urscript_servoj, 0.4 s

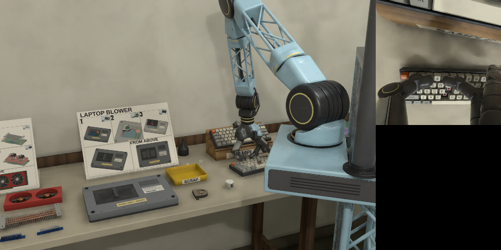R joints 39 49 -21 119 46 19 35, 347 -472 34, -3 -4 -100, -69 -72 4, 17, tips 0 -22 157, 30 115 165, 0 18 160, -30 114 165. Torso joints 592. Base. Camera 43 1181 744, 32 -90 -31, -94 -33 -2
servoj([0.6882, 0.8501, -0.3725, 2.0816, 0.8065, 0.3267, 0.6191])
rq_move(226)
set_thumb([0.000, -0.022, 0.157])
set_index([0.030, 0.115, 0.165])
set_middle([0.000, 0.018, 0.160])
set_ring([-0.030, 0.114, 0.165])
set_torso([0.592])
set_base([0.000, 0.000, 0.0000])

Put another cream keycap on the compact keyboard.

servoj([0.5991, 0.8553, -0.4579, 2.0950, 0.7787, 0.3011, 0.6761])
rq_move(225)
set_thumb([0.000, -0.022, 0.158])
set_index([0.030, 0.121, 0.160])
set_ring([-0.030, 0.120, 0.160])
